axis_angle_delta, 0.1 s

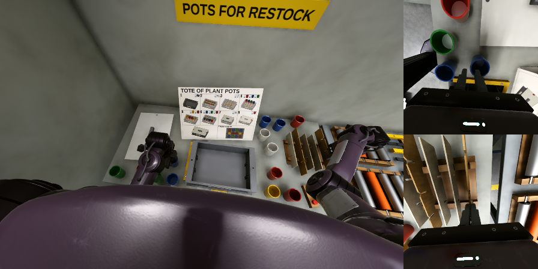R 464 -595 77, 0 0 -100, 0 -100 0, 2. L 331 189 98, 0 0 -100, 100 -1 0, 18. Base. Camera 121 6 753, 50 7 -86, 13 -99 0

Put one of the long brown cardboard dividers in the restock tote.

right position: -0.8 2.5 3.8; rotation: 0.02 0.00 1.00 2.5; gripper: 0.0
left position: 0.0 0.0 0.0
base: 0.0 0.0 0.0
